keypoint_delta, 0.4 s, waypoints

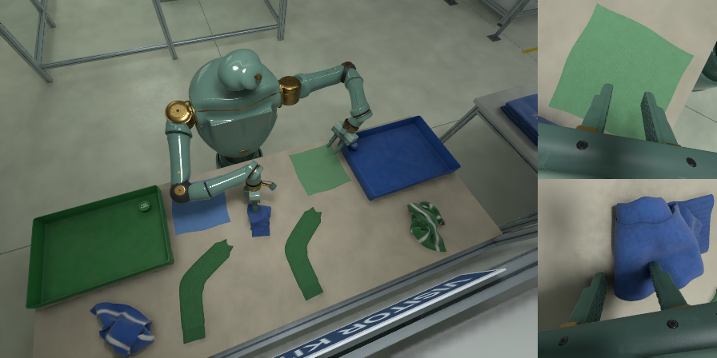R -23 1070 407, 3 93 -37, 9 -37 -92, 51. L 337 939 649, -36 90 -25, -57 0 82, 36. Base. Camera 1094, 4 89 46, 100 -4 0

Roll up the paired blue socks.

R500501495501497495499506513 L500500500 B500500500
